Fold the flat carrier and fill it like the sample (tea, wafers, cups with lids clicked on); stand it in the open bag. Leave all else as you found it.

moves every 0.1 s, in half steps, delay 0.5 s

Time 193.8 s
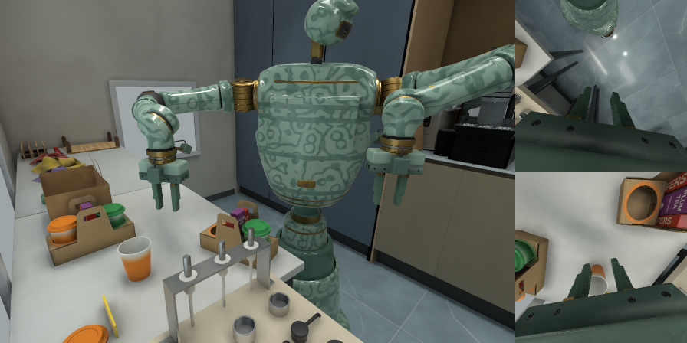C519 R442575403500600500597500476036e414516469 L579566392500600500599500488036e645483398

hold
R500498500500500500497
R500498500
R500498500500500500497
hold
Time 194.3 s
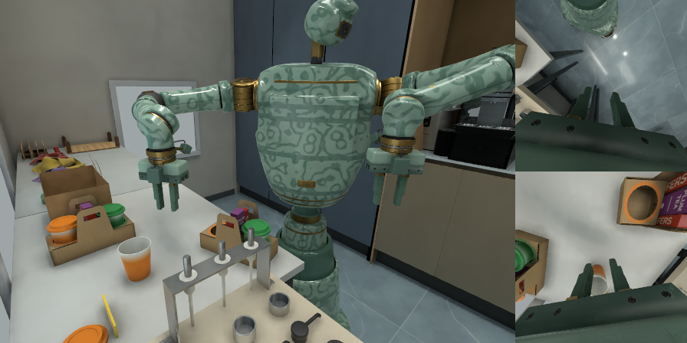C519 R442575403500600500597500476030e414516469 L579566392500600500599500488036e645483398

R501500502500500500497
hold
R500500500498500501497
hold
R501498502500500500497
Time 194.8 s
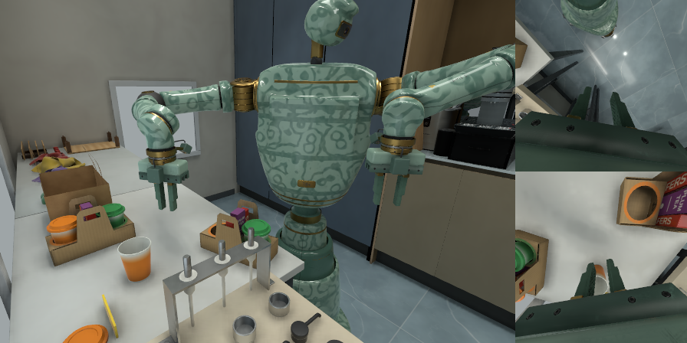C519 R442575403500600500597500476021e414516469 L579566392500600500599500488036e645483398

hold
R500500500500500500497
hold
R500500500500500500497
R501498502
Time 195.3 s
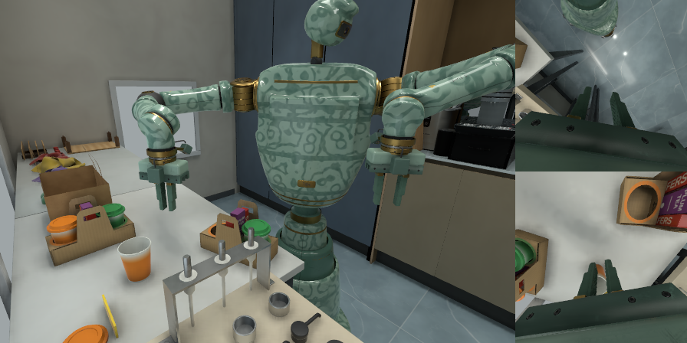C519 R442575403499600499597500476015e414516470 L579566392500600500599500488036e645483398

R500498500500500500540
R493502492500506500540
R484508479500512500540
R470514462500522500536
R457520444500530500540
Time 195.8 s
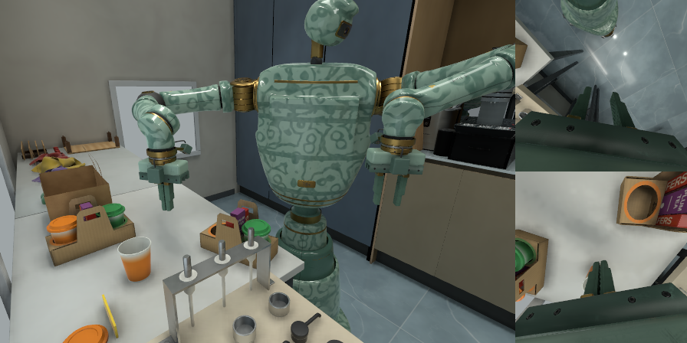C519 R442575403500600500597500476002e414516469 L579566392500600500599500488036e645483398

R450524434500536500500
R446524432500538500500
R458518445498530501500
R473510464498520501500
R486504483
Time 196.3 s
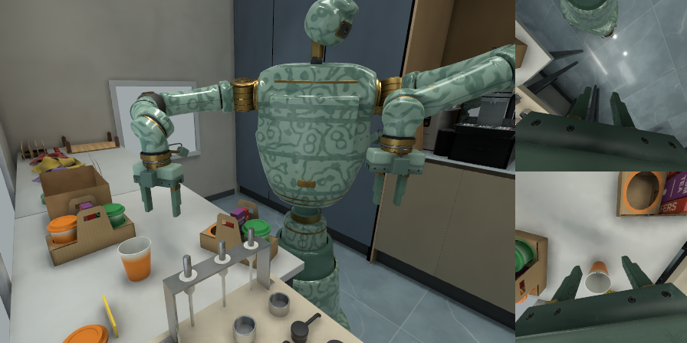C519 R439577399500600500594500467078e415517466 L579566392500600500599500488036e645483398

hold
hold
hold
hold
R503514501
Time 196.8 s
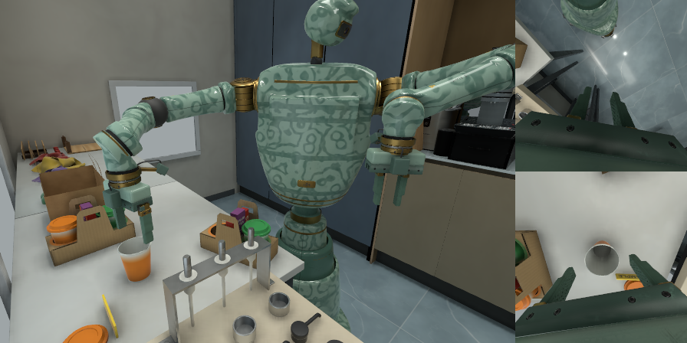C519 R427582384501600501581500442098e420520455 L579566392500600500599500488036e645483398

R504530503
R505542504
R504546503
R503540501
R500532500
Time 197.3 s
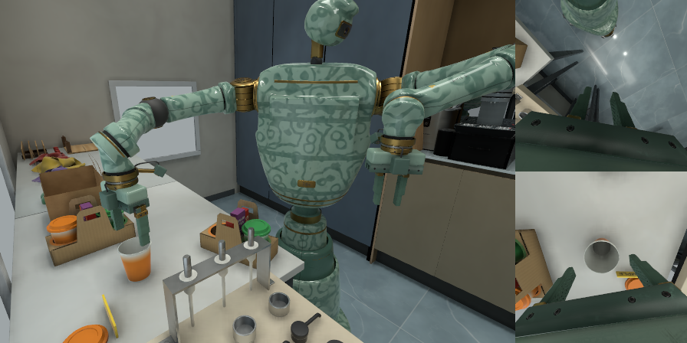C519 R427583383500600500581500441098e420520454 L579566392500600500599500488036e645483398

R501518502
R501504502498502501500
hold
R499500503500500500478
R500500500
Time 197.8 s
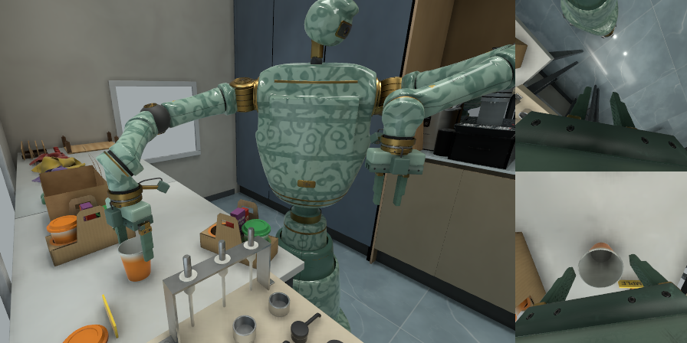C519 R427593383500600500581500441098e422524454 L579566392500600500599500488036e645483398

hold
hold
hold
hold
R501498502500500500497
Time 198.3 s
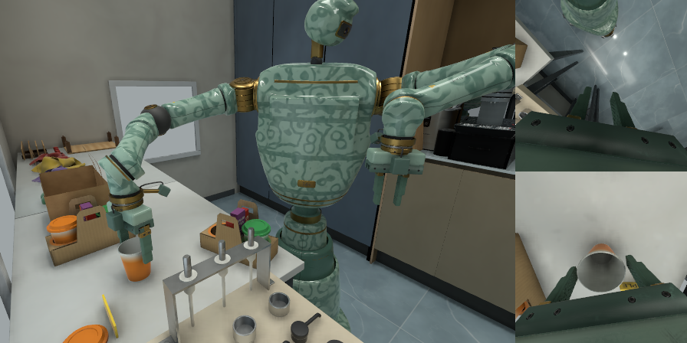C519 R427595383500600500581500441076e422525454 L579566392500600500599500488036e645483398

R501498502500500500496
hold
R498500501500500500497
hold
R500500500500500500497
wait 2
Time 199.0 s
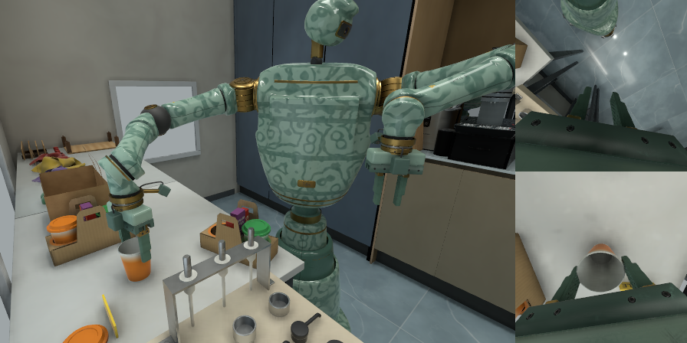C519 R427595383500600500581500441072e422525454 L579566392500600500599500488036e645483398

hold
hold
R501482502
R502462504
R509440511500494500497
R519426526500484500496
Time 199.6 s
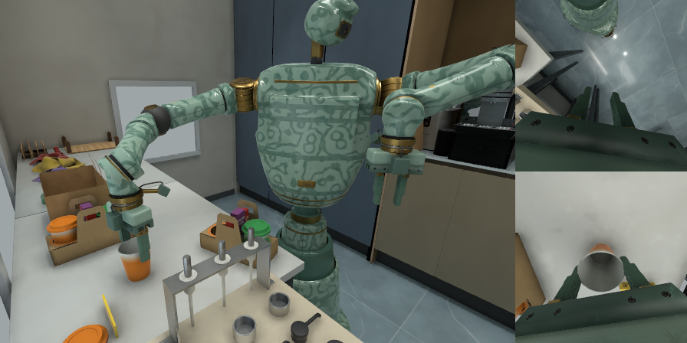C519 R427595383500600500581500441067e422526454 L579566392500600500599500488036e645483398

R539424554500468500509
R559438582502452499497
R574462601502440499500
R583484605502430499500
R589496599502420499496
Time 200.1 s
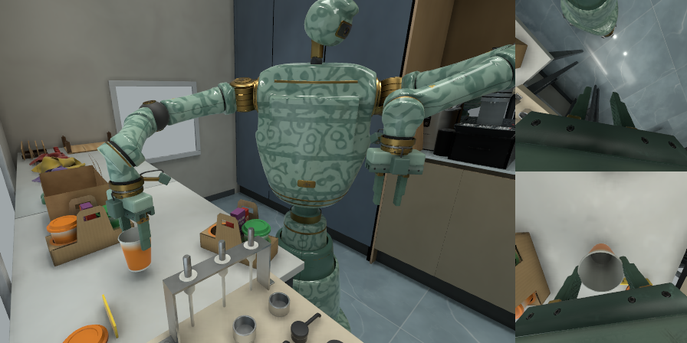C519 R429586385500600500583500444066e420522455 L579566392500600500599500488036e645483398

R592498588504414498509
R591500566504408498497
R588500543503404496496
R579500515501406497509
R571500495502414499497
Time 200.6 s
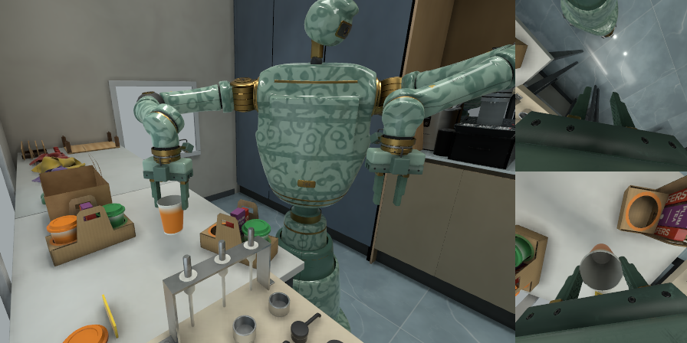C519 R446575408499600499600501492063e413516471 L579566392500600500599500488036e645483398

R551500488502436499500
R532500487502460499509
R515500494499480498500
hold
hold
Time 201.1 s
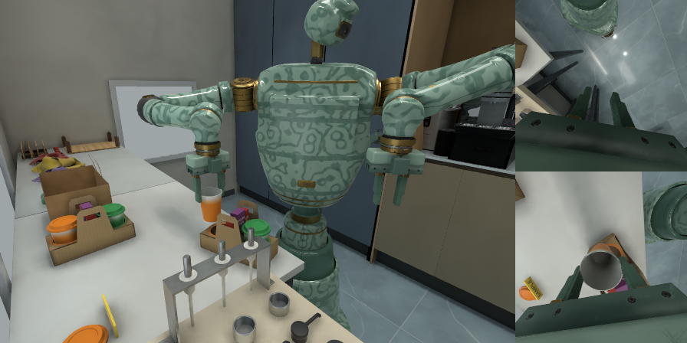C519 R469575420500600499572501570062e414519469 L579566392500600500599500488036e645483398

hold
hold
R500508500
R502518499
R501522497
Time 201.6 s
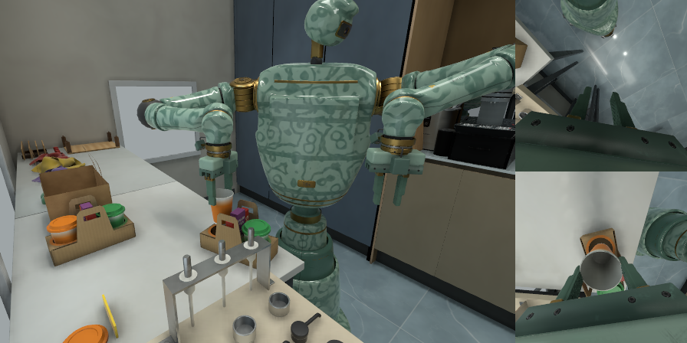C519 R475575418500600500551500586062e417521461 L579566392500600500599500488036e645483398

R501520497
R502512499
R502506499
R500512500
R501522502
R501526502
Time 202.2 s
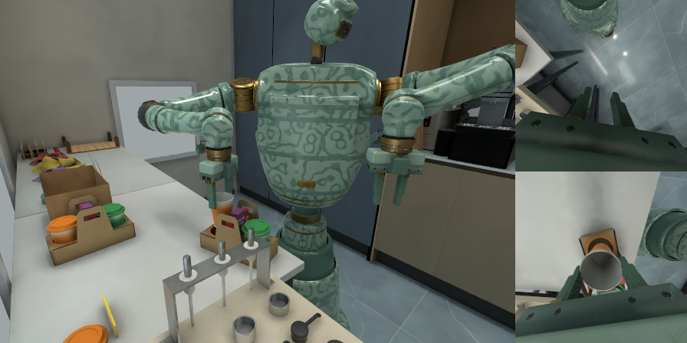C519 R475578417500600500551500586062e418523461 L579566392500600500599500488036e645483398

R500524500
R499514503
R499506503
R500500500
hold
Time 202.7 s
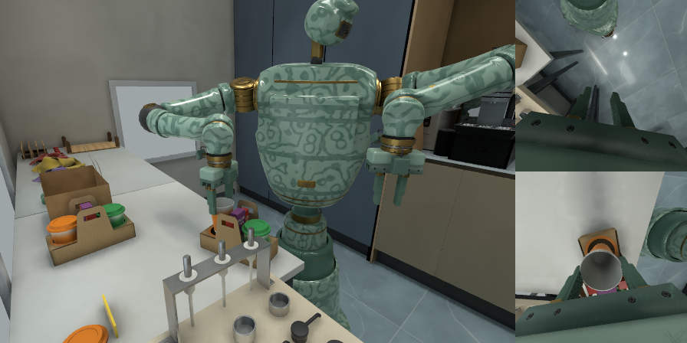C519 R475583417500600500551500586062e418525461 L579566392500600500599500488036e645483398

hold
hold
R501514502
R501530502
R501536502
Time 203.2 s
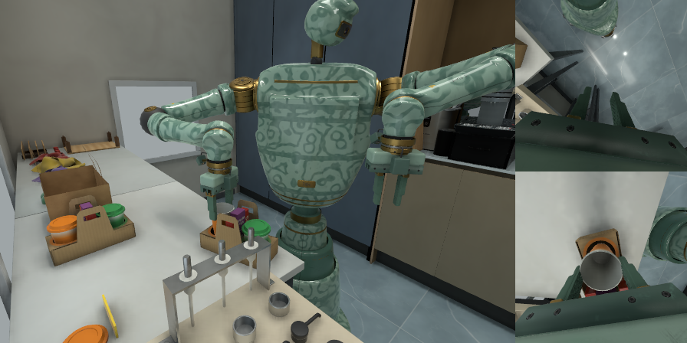C519 R475586417500600500551500586062e419527462 L579566392500600500599500488036e645483398

R500532500
R498524501
R501516502
R501508502
R500506500500500500509
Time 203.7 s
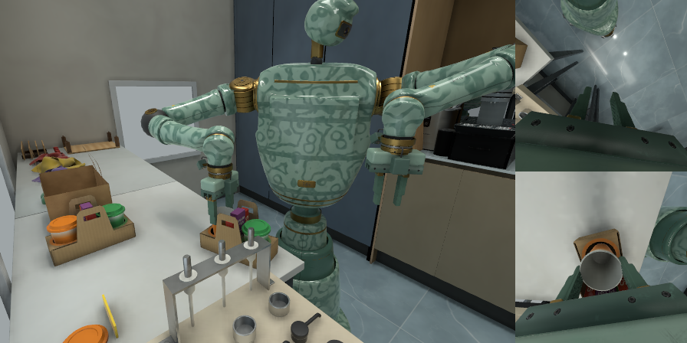C519 R475590417500600500551500586062e419529462 L579566392500600500599500488036e645483398

hold
hold
hold
hold
R498500501500500500519
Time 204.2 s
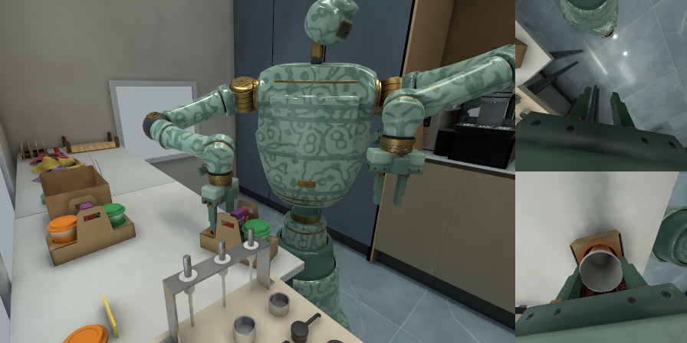C519 R475595417500600500551500586063e420532463 L579566392500600500599500488036e645483398

hold
hold
hold
hold
hold
hold
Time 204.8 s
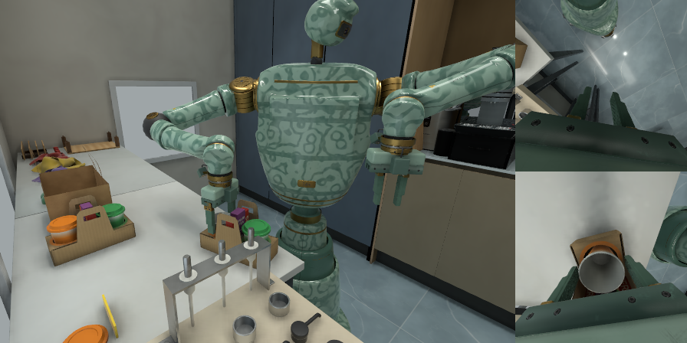C519 R475595417500600500551500586082e420532463 L579566392500600500599500488036e645483398

hold
R499482503
R496462502
R493434504
R484414509501506502500
R464420518501530502500
R442442527500558500505
R427468533500578500500
R423488534503588501509
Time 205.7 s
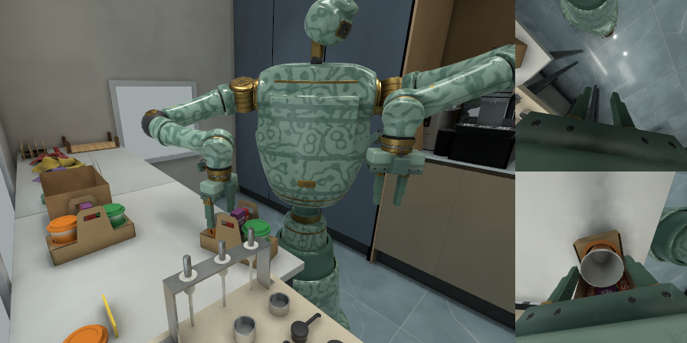C519 R474590417500600500551500586082e419530463 L579566392500600500599500488036e645483398

R423496534503594501500
R423496534501594502500
R422496536499592503500
R420498537499594503505
R421498535500594500500
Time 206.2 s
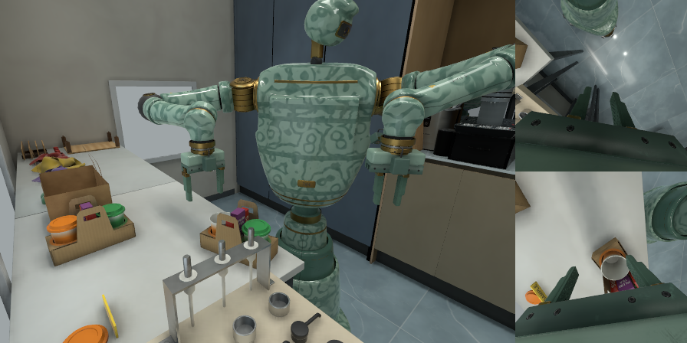C519 R461574424500600500584500554093e413518474 L579566392500600500599500488036e645483398

R423496534500592500500
R423496534501592502500
R422496536501592502503
R425496534501588502500
R432498531501582502500e509494536
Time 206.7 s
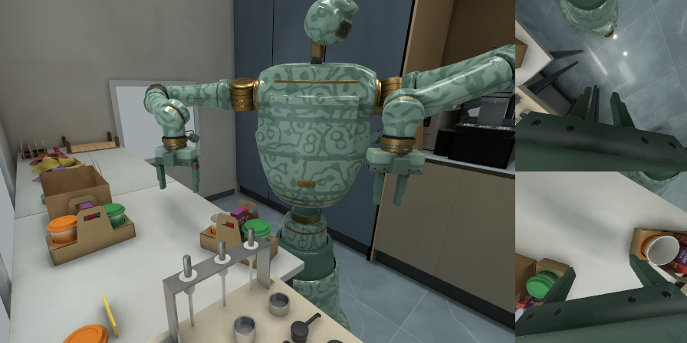C519 R440574433500600500595500469098e411511496 L579566392500600500599500488036e645483398

R448498522499564503500
R467498514499538503500
R484498509501518502500
hold
hold
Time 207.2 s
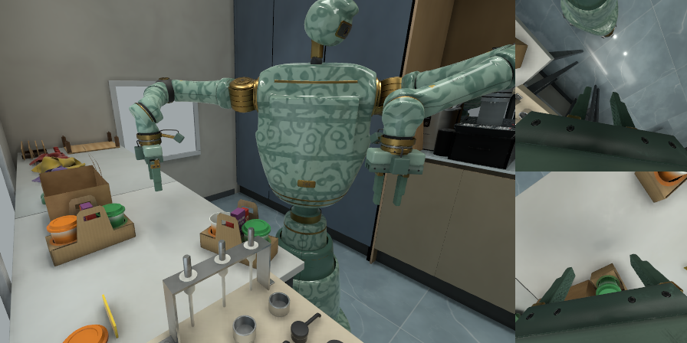C519 R419573442500600500539500408101e413505511 L579566392500600500599500488036e645483398

hold
B500500503
B501500513
B503500527
B504500541
B505500552
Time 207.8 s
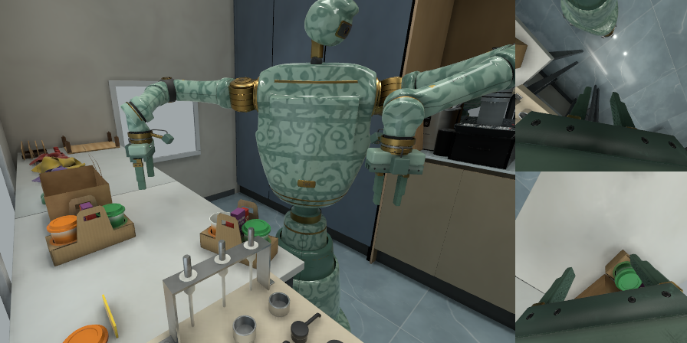C519 R413573444500600500514500401101e415504515 L579566392500600500599500488036e645483398

B507501562
B507501568
B507501573
B508500574
B508500572
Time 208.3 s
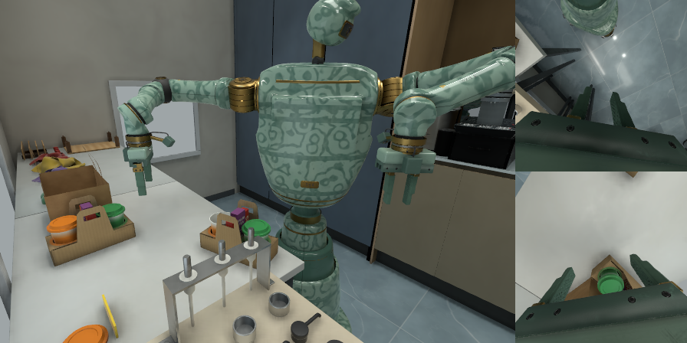C519 R418573430500600500524500403101e413504504 L588566394500600500600500498036e651483404

B507501569
B506501561
B505500552
B504500540
B503500526
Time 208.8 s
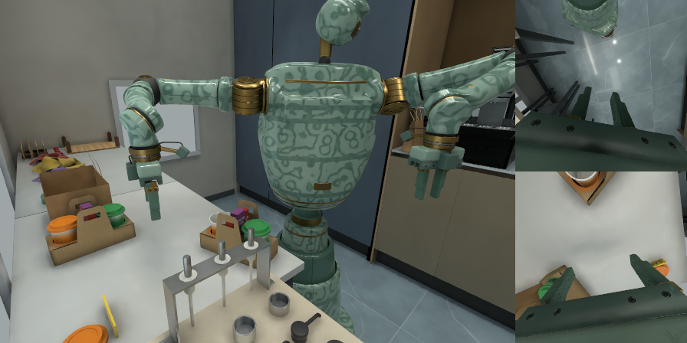C519 R438573394500600500548500412101e414504464 L612566403500600500597500524036e670483428

B501500512
hold
hold
hold
hold
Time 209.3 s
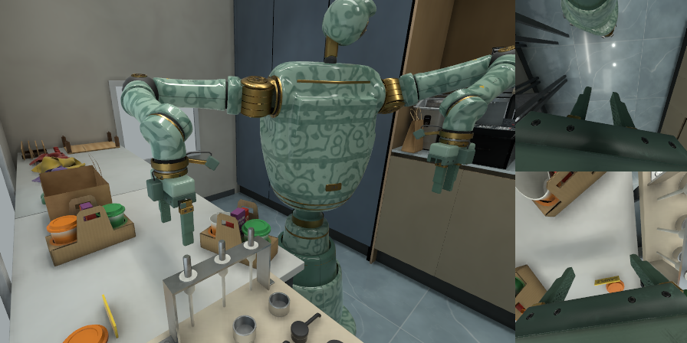C519 R459573370499600500564501424101e422504433 L628566413500600500591500542036e680483452

hold
hold
R491506491500496500500
R478514480500490500500
R459528463500482500500
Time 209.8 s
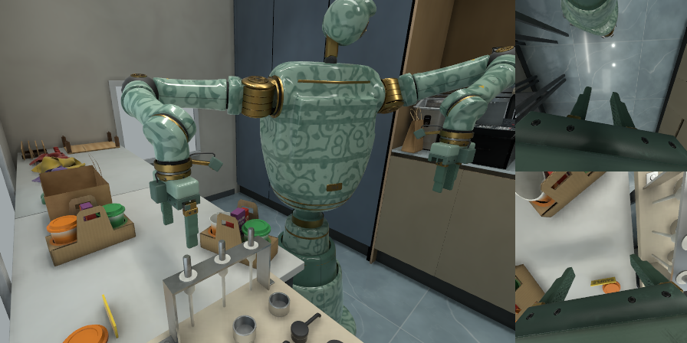C519 R460573369500600500565500424101e423504430 L628566414500600500590500543036e681483454

R441540448500474500500
R428550437500466500500
R420554430500462500500
R417556425500462500500
R418556426500462500500
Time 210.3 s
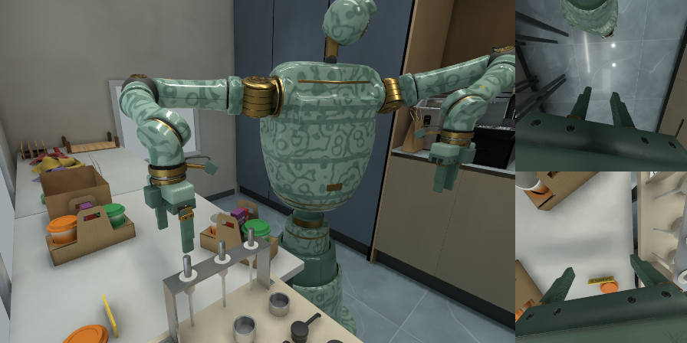C519 R457575366500600500569500428101e424505429 L628566414500600500590500543036e681483454

R424552432498464501500
R433546441498470501500
R451532456498478501500
R471518473498486501500
R486508487
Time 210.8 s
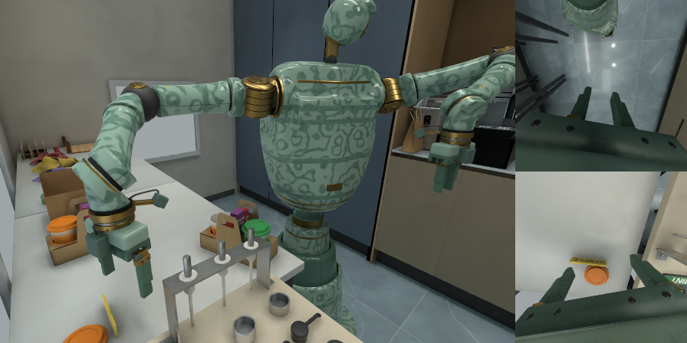C519 R437589348500600501588500453101e428510417 L628566414500600500590500543036e681483454

hold
hold
hold
hold
R498504501500508500500
